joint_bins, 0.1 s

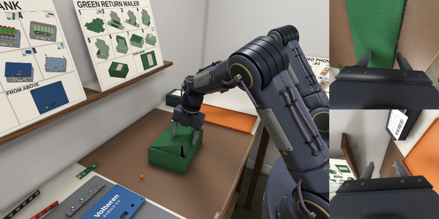R joints 0 36 -50 94 -83 -67 134, 589 -382 163, 82 43 -37, -26 -30 -92, 60. L joints -21 39 8 91 -33 57 -40, 500 38 110, 15 1 -99, -99 -7 -15, 75. Torso joints 450. Base. Camera 192 696 593, 46 -77 -45, -86 -52 0

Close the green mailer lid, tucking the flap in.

144 139 134 104 129 116 156 138 131 131 130 125 132 133 125 172 128 128 128 128
